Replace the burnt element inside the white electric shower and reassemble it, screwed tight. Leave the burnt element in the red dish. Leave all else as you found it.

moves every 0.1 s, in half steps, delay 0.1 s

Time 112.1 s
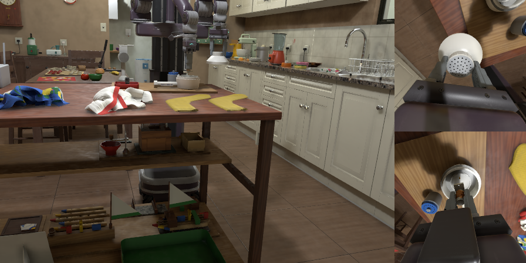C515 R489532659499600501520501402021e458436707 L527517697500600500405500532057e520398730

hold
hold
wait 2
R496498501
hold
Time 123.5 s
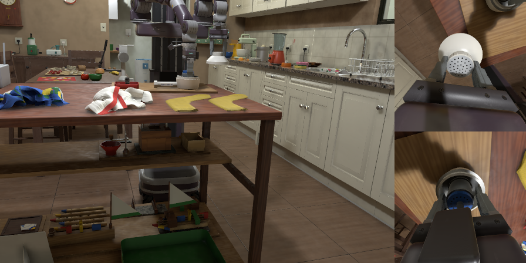C515 R490542659500600500520500402070e459444706 L527517697500600500405500532057e520398730

R498480502
R498450502
R490424500499500496500
R471416498502500491500
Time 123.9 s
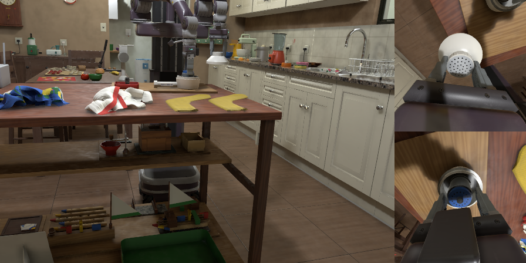C515 R490536659500600500520500402070e458440707 L527517697500600500405500532057e520398730

R445432491505500483500 L489498494
R418466486507500472500 L475498479
R400496482509500463500 L455496458500502500500
R398516478510500459500 L434496438500504500500
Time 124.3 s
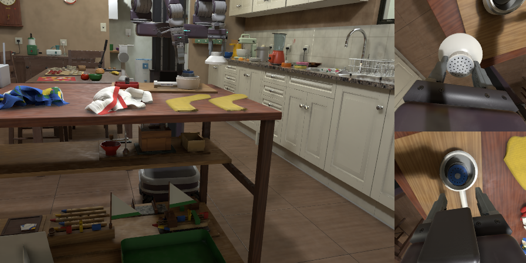C515 R477525657516599503520499402070e448425705 L524517694500600500405500532057e519398729

R406530481508500460500 L422496426
R421544486507500464500 L419498423498504500500
R441548490506500470500 L419498423498506500500
R458542494503500475500 L421498422498506500500
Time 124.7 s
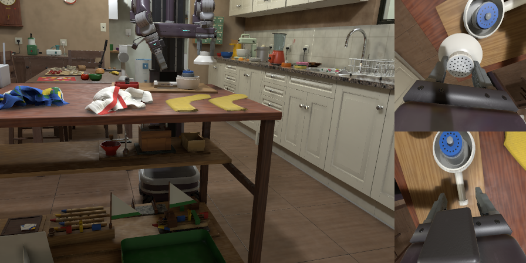C515 R460532653540591508520500402070e429431698 L510517681500600501406500535057e509404724

R473528497501500484500 L426500427498504500500
R486514501500500492500 L433504434498504502500
L449512449
L467522468
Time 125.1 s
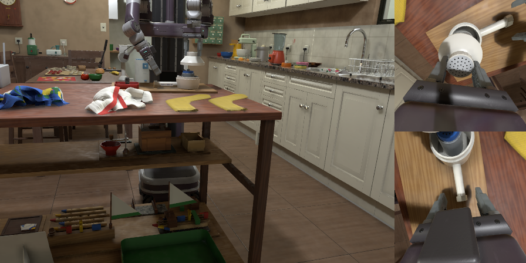C515 R454538652551585510520499402070e421440695 L494518665501600501408500538057e500415718

L484524483
L495512495
hold
R500498502
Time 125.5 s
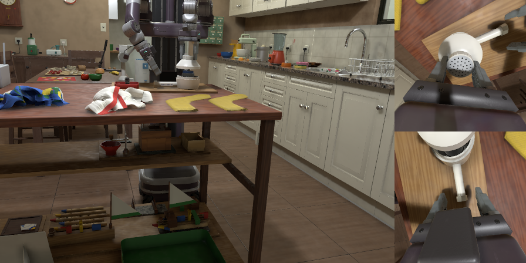C515 R454539652551585510520500402070e420440695 L489522660500600500408500538057e497422715

hold
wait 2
R505496503 L503496504
hold
L503498504
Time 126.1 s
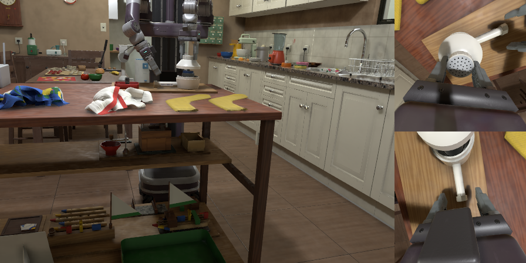C515 R454538652551585510520500402070e421440695 L489522660500600500408500538057e497422715

hold
hold
R511518506500500500486 L501508504
R522538510 L501520504
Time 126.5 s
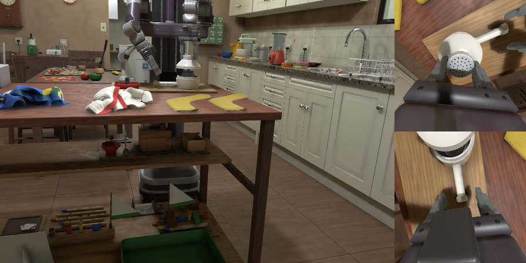C515 R454539652551585510520499402070e421440695 L490522660500600500408500538057e498422715

R529552512 L501528504
R531552510500502500500 L503528504
R528542508 L501522506
R520530508 L501516506
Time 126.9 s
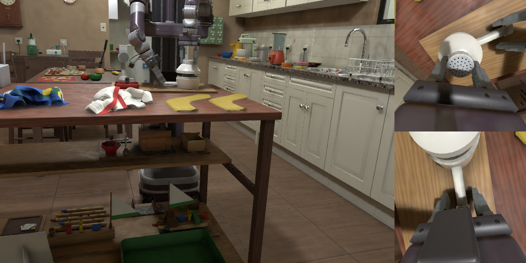C515 R460550653551585511520500402056e424449695 L490528661500600500408500538057e497425714

R511514506
R505504503 L500500502
hold
hold
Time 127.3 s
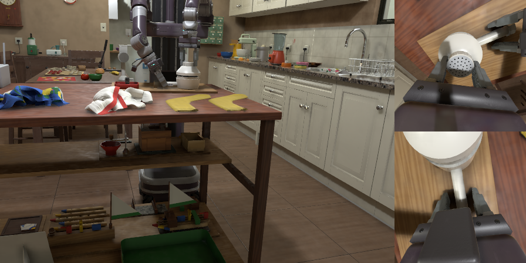C515 R462553654551585510519500402056e426453695 L490529661500600500408500538057e497427714

L500498502
L500502502
R501498504 L500504502
L501506504
L501506504
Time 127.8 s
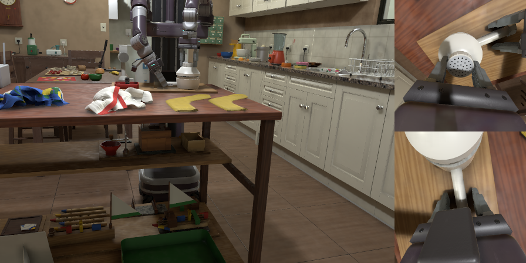C515 R462553654551585510519500402056e426453695 L490530661500600500408500538057e497427714

L501508504
L500506502
L500504502
hold
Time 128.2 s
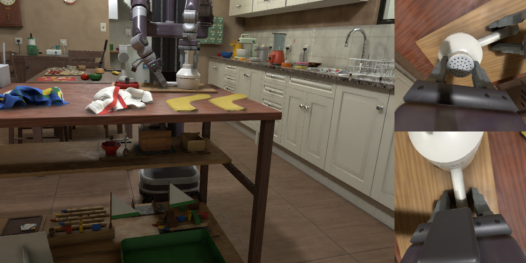C515 R462553654551585510519500402056e426453695 L490532661500600500408500538057e497429713

L500498502
hold
hold
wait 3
R500498502500500500460
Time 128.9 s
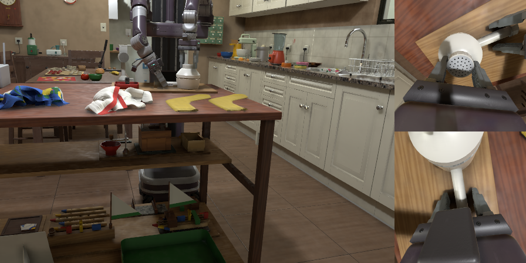C515 R462553654551585510519500402056e426453695 L490532661500600500408500538057e497429713

R500498502500500500460
R500498502500500500461
hold
L502498502500514500500
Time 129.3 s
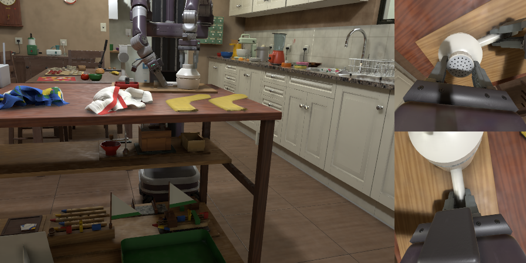C515 R462553654551585510519500402025e426453695 L490532661500600500408500538057e497429713

L502498502500540500500
L502498502500568500500
L502500502500590500500
L502500502500602500500
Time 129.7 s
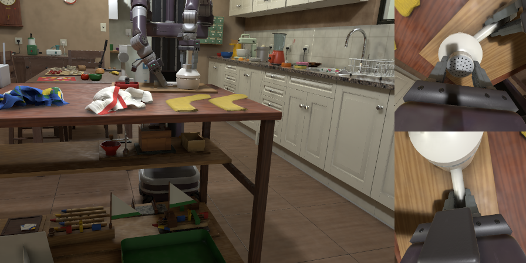C515 R462553654552585510519500402025e426453695 L490532661500600500427500568057e497429713

L502500502500606500500
L502500502500608498500
L502500502500608498500
L500500500500608498500
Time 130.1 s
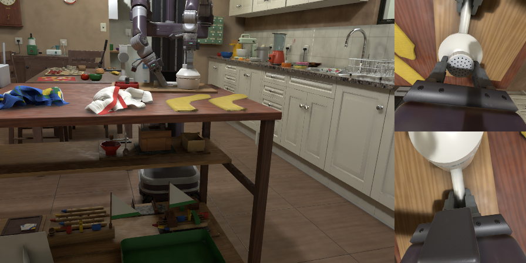C515 R462553654552585510519500402025e426453695 L490532661500600500495500600057e497429713

L500500500500608500500
L500500502500610500500
L500500502500608500500
L500498502500610498500
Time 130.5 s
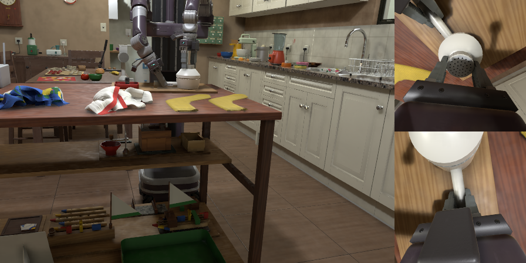C515 R462553654551585510519500402025e426453695 L490532660500600500567500574057e497430713

L500498502500608498500
L500498502500610498500
L500498502500608500500
L501498504500610498500
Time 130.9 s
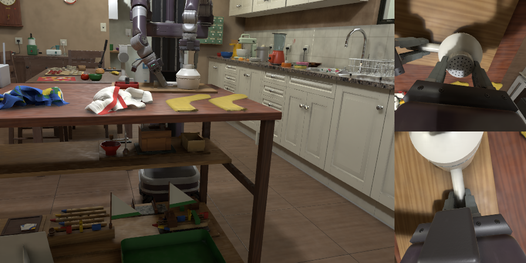C515 R462553654551585510519500402025e426453695 L489533660500600500600500504057e497430713

L501498504500608498500
L501498504500608498500
L501498504500608498500
L501498504500610498500
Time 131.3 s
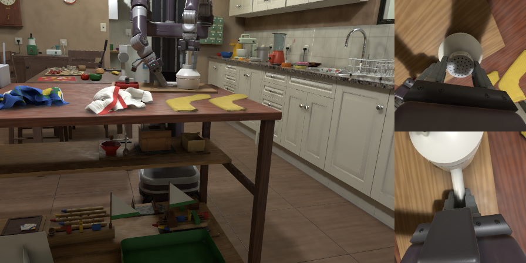C515 R462553654551585510520500402025e426453695 L489533660499600500574501433057e497430713

L501498504500608498500
L501498504500610498500
L503498504498610498500
L503498504498608498500
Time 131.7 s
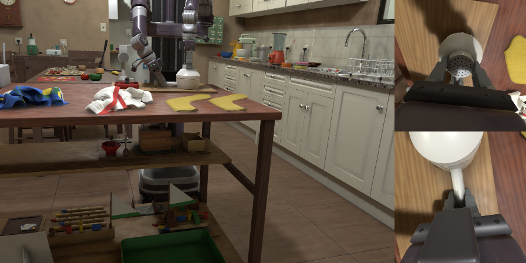C515 R462553654551585510520500402025e426453695 L489533661500600501514501401057e497430713

R501498504 L503498504498606500500
L503498504498608500500
L503498504498610500500
L503498504498610500500
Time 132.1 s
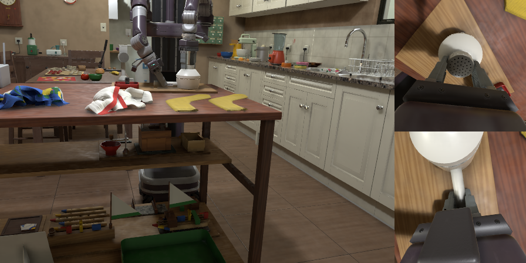C515 R462553654551585510519500402025e426453695 L489533661500600501432500427057e497430713

L503498504498608500500
L502498502498588500500
L502498502498548500500
hold
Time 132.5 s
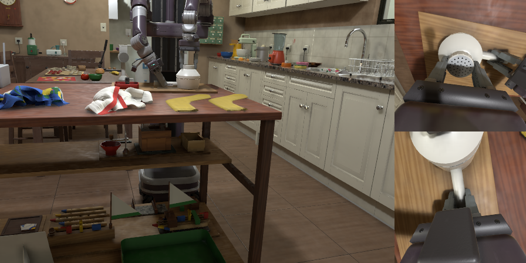C515 R462553654551585510519500402025e426453695 L489533661500600500401500486057e497430714

hold
L502498502500500500510
hold
hold
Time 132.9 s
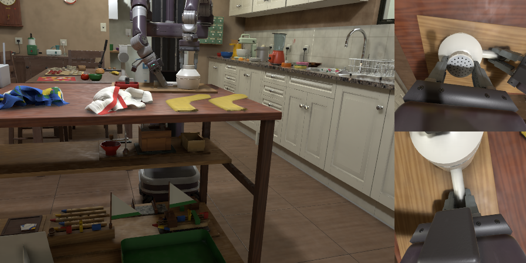C515 R462553654552585510519500402025e426453695 L489533661500600500401500488057e497430714

hold
hold
hold
L500498502500494500500
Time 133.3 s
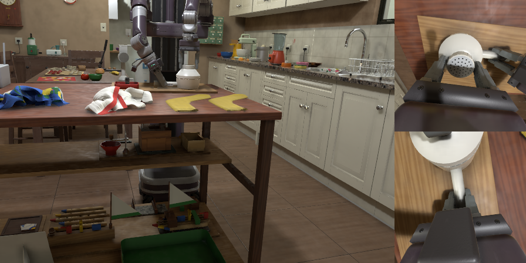C515 R462553654552585510519500402025e426453695 L490533661500600500401500488067e497430714

L500498502500456500500
L501498504498412500500
L501498504498386500500
L500496502500380500500
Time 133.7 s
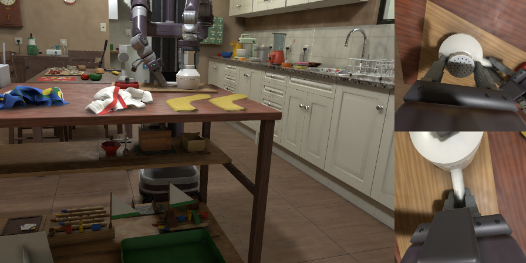C515 R462553654551585510519500402025e426453695 L490533661500600500414500449067e497430714

L500496502500378500500
L500498502500380500500
L500498502500382500500
L500498502500380502500
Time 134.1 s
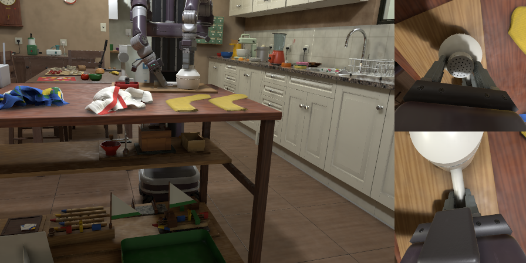C515 R462553654551585510519500402025e426453695 L490533661500600500484500401067e497430714

L501498504498380500500
L500498502498378500500
L500498502500380500500
L500498502500380502500
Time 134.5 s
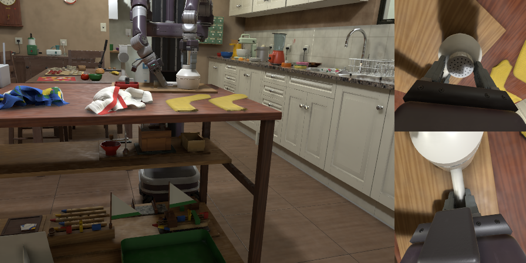C515 R462553654551585510519500402025e426453695 L489533661500600499565499424067e497430714

L500496502500380502500
L502496502500380500500
L502498502500380500500
L501498504500380500500
